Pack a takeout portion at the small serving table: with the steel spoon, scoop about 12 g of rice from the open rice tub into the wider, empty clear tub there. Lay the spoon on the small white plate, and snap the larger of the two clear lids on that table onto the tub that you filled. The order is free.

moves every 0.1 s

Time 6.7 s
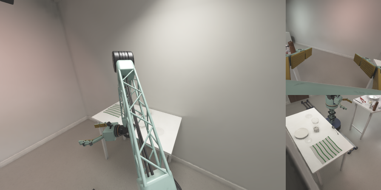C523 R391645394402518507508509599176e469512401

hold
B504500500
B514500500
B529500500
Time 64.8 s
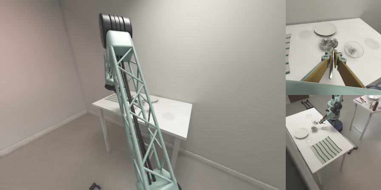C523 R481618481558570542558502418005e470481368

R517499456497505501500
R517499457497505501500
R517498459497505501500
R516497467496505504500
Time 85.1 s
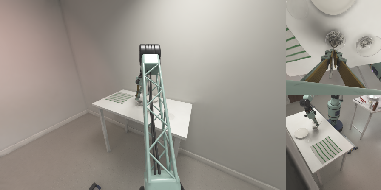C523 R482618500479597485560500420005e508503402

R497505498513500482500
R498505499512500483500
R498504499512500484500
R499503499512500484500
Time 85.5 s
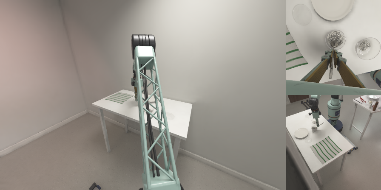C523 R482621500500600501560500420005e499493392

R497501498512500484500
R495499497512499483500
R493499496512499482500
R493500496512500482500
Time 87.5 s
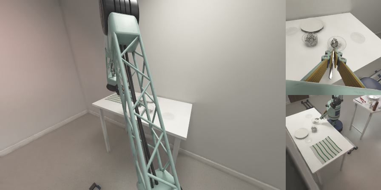C523 R491617460556575535552501414005e478471355

R514494499490502514500
R511495505491501513500
R506495505494500509500
R503498503498500505500
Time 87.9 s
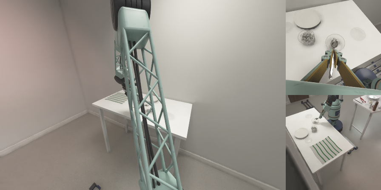C523 R494616461545586526551500414005e488468353

hold
R501500501
hold
hold
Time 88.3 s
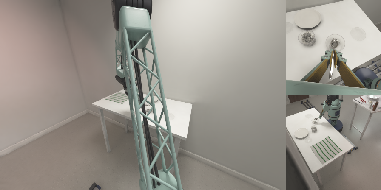C523 R495615461543586526551500414005e489468353

hold
R500499500498500503500
R501498501496500506500
R504496503493501511500
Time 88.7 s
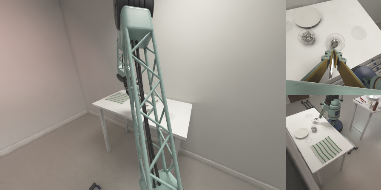C523 R495615461539589523550500414005e490468353

R505496504492502515500
R506495505491502518500
R506495506491502518500
R508494506490502518500
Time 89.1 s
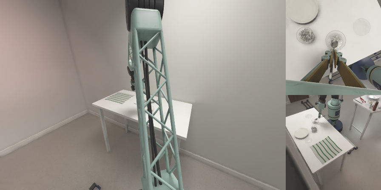C523 R497613463521597511548500412005e499468356

R508494506490502518500
R509494507491502519500
R510494507491503519500
R512494507491503519500
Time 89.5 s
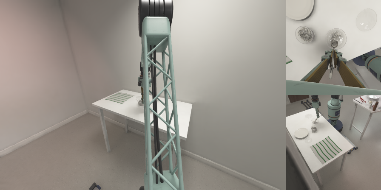C523 R501610466494600496545500411005e509471363

R512495507491502519500
R512496507492502519500
R512497507491502519500
R513497506491503519500
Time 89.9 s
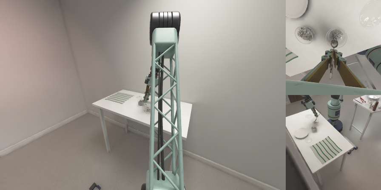C523 R506608469469594485543500410005e521478373

R514497507491503519500
R514498506492502520500
R514499507492502520500
R515501506492502520500
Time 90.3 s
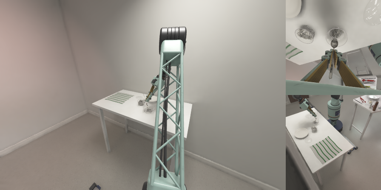C523 R510607471449583478540500408005e534487384

R515502506491502520500
R515504506492502520500
R514505506492502520500
R514505504492502520500
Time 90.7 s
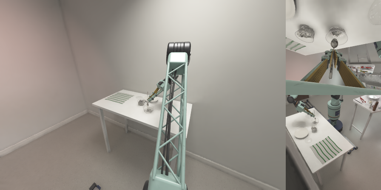C523 R517609474427562471537500407005e547501396

R514506504492503520500
R513506504492503521500
R512506504493503520500
R509502503494502516500
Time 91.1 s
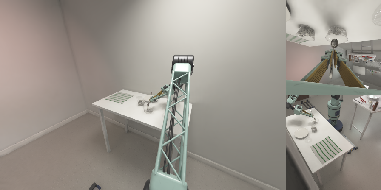C523 R522611475413539469534500406005e559517405

R505496501497501509500
R499488499500499500500
R493482497503497491500
R489480497505495485500
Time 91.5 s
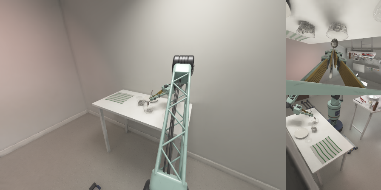C523 R521606475414540467536500407005e560518405

R487481497507494482500
R486483499508493482500
R483484502508493483500
R478489515506493486500
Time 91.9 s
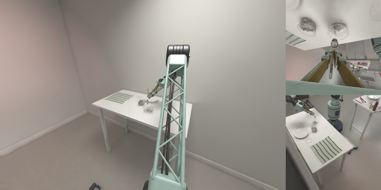C523 R515599475430562466544500410005e547504399

R472494528505493489500
R467499540504492493500
R465500543504492495500
R465502546504493495500
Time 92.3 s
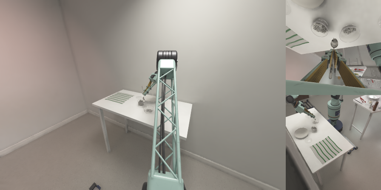C523 R502597491443573461555499417005e535511407

R466502543504494496500
R474502533503496498500
R483502521503498500500
R492502510
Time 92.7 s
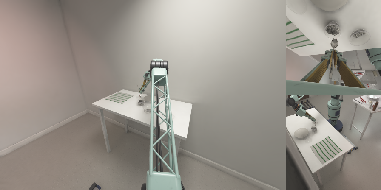C523 R493598502450577460561498420005e525526418

R497501505
hold
R500500501500500500500
hold
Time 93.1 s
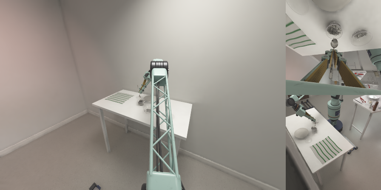C523 R492598504449577462560500420005e526526419

hold
hold
hold
hold
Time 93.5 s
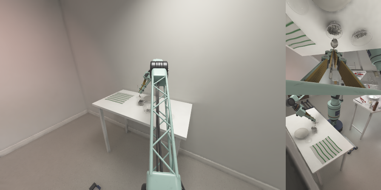C523 R492598504449577462560500420005e525526419

hold
hold
hold
hold
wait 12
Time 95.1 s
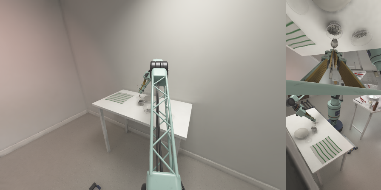C523 R492598504449577461560500420005e525526419

hold
hold
hold
R500508500499500501500
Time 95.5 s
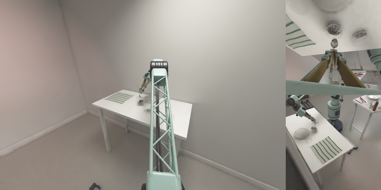C523 R492598504449577461560500420005e525526419

R500517501499500502500
R499524501497500504500
R498525500497500504500
R496521498497500505500
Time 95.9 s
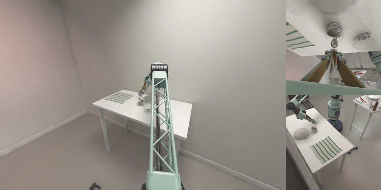C523 R491608504445573458560500420005e527532422

R495515496497501504500
R496512496499501502500
R496510497501500499500
R495509497505500494500
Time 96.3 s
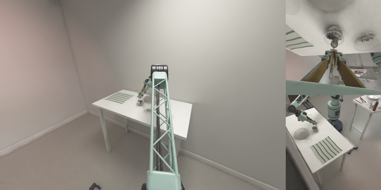C523 R489612503443570458560500420005e527533423

R493506496508500488500
R492503493511500484500
R492503493513500482500
R492503494514499482500
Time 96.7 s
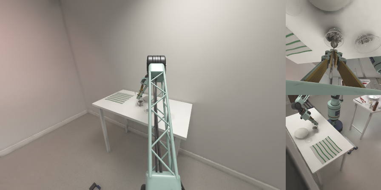C523 R486615500458585469560500420005e520518414

R493503495514499481500
R493504495514500481500
R494505495514500481500
R496506497513500482500
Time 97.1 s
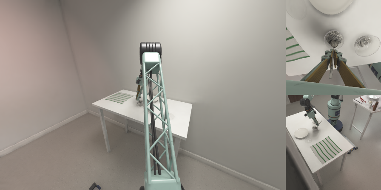C523 R484617498476596483560501420005e509501400

R497507498513500482500
R498506499512500483500
R498504499512500484500
R499503499512500484500
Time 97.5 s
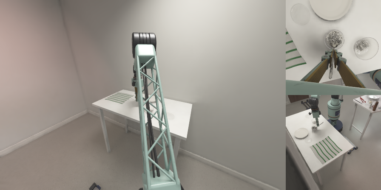C523 R483621498500600501560500420005e499492390

R497501498512500483500
R494499497512500483500
R493499496512500482500
R493500495513500482500
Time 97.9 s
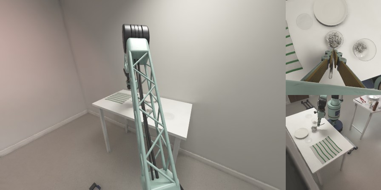C523 R481621496523596517560500420005e490486381

R493501496513500482500
R494502496512500483500
R494502496512500483500
R494499496512500483500
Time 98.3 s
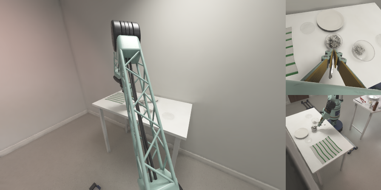C523 R479622494543584533560501420005e479484376

R493495495512500483500
R496492489510501486500
R501491481507502489500
R508493471504503494500
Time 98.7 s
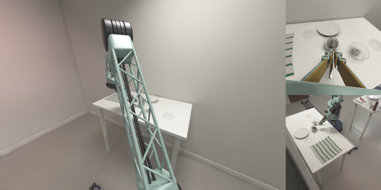C523 R478619489556571543560501420005e471484372

R514497462501504498500
R517498456499504500500
R518499455497505501500
R517498455497506501500
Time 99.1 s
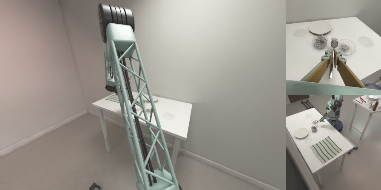C523 R484618473558570542557502418005e473477363

R518498457497506501500
R517498463496505503500
R516497473494504506500
R515496487491504511500
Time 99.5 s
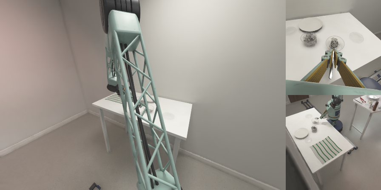C523 R492617457556575535552501415005e479470354

R514494498490502514500
R511495505492501513500
R506495505495500509500
R503498504498500505500
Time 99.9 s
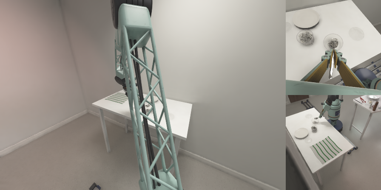C523 R496615458544586526551500414005e489467351

R502498502
hold
hold
hold
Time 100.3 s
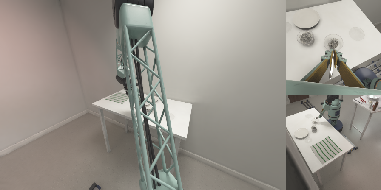C523 R496615459543586526551501414005e490467351

hold
R500499500498500503500
R501497501496501506500
R503495502493501511500
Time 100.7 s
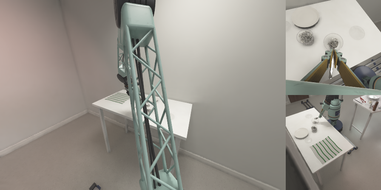C523 R497614459539589522550500413005e491466351

R505494504492502514500
R506495505491502517500
R506495506491502518500
R507495506491502518500
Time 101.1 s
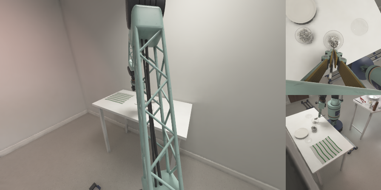C523 R498613460522597511548500412005e500466353

R508494506491502518500
R509494507491502518500
R510494507491502519500
R511495507491502519500
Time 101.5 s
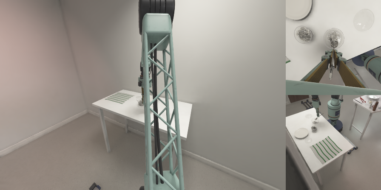C523 R502610463494600497545500411005e510469360

R511496507491503519500
R511497507491503518500
R512497507491502518500
R513497506492502519500
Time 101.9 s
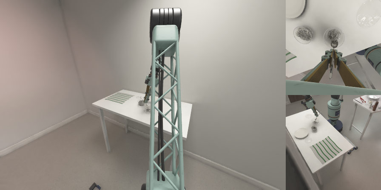C523 R507608465471594486542499409005e521476370

R514498507492502519500
R514498507492502519500
R514499507491502519500
R514501506491502520500
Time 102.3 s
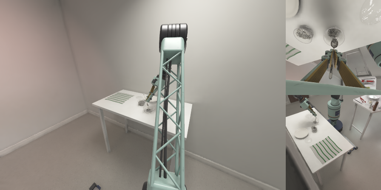C523 R512607468448582477540500408005e533485382

R514503506492502520500
R514504506492502520500
R514504505492502520500
R514505506492503520500
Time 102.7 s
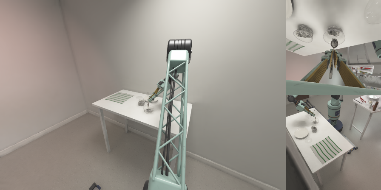C523 R517608470431566471538500408005e547498393

R514506505492503520500
R514507505493503520500
R513506504493502520500
R510504503494502517500
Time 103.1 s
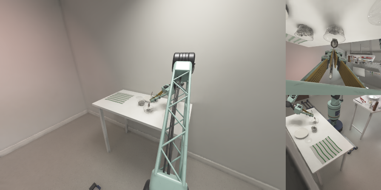C523 R523610472416544469535500406005e559514403

R507499502495502512500
R501492499499500503500
R496485498502498495500
R490481497505496488500
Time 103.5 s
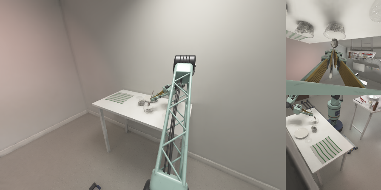C523 R523606472413538468535500406005e561517404

R488481497506494483500
R487482497507494482500
R487483499508494482500
R489485505508494482500
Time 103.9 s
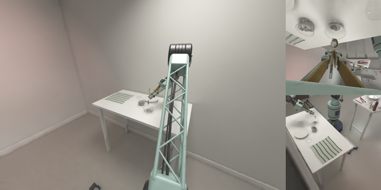C523 R518599472428560466543500410005e550503397

R492487513508495482500
R495490523509496482500
R496493529509496483500
R496497531510497483500
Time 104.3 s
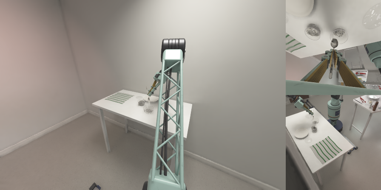C523 R516595481447580470549499413005e539498394

R496500531510497483500
R497501529511497483500
R498503530511497483500
R498504530512497483500
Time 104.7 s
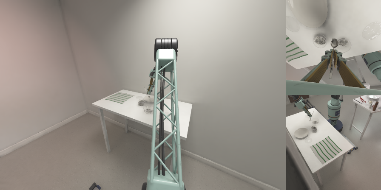C523 R515596493468593479553499415005e529497395

R499507530512497483500
R499508530512497483500
R500511530513497483500
R500513530513496483500
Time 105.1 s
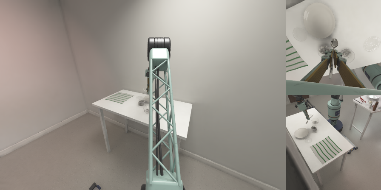C523 R515599504488599491556499417005e520496395

R502515530513496483500
R503517530513496483500
R503520529514497483500
R504521530514497483500
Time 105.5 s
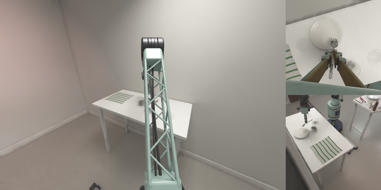C523 R516605516510599506560499420005e511496395

R505522530514496484500
R506524531514496484500
R506526531514496484500
R507528531514496484500
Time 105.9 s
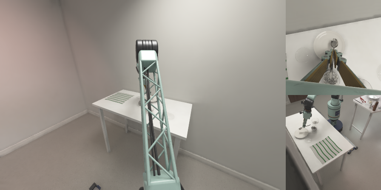C523 R518616531532591526565499424005e503499397

R508528529514496485500
R506522523511497489500
R503514514508498493500
R502508507504499496500
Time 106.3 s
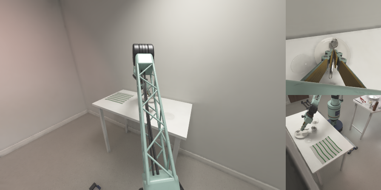C523 R520623539543582538567500426005e499503401

R502506503502499498500
hold
hold
hold
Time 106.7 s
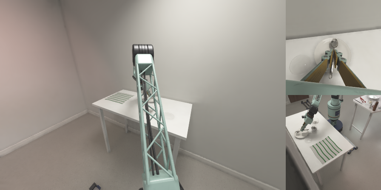C523 R521624540543581540568500426005e498503401

hold
hold
R500505500
R501510500501500499500
R501515501
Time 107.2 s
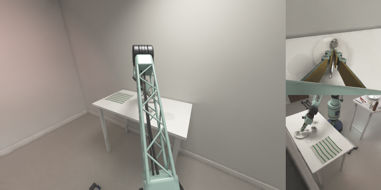C523 R521627540544581540567500426005e498504402

R501516501
R501513502
R501508501500500500524
hold
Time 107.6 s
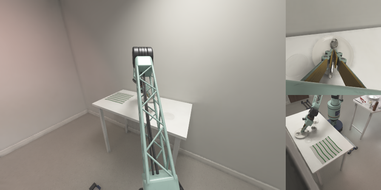C523 R521632540544580540567500426007e498506404

hold
hold
hold
hold
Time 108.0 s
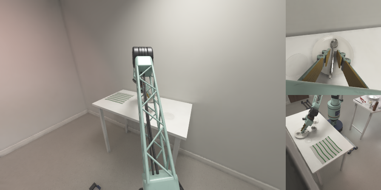C523 R521632540544580540568500426030e498506404

hold
hold
R500495499
R498489498500500500509
R497478495
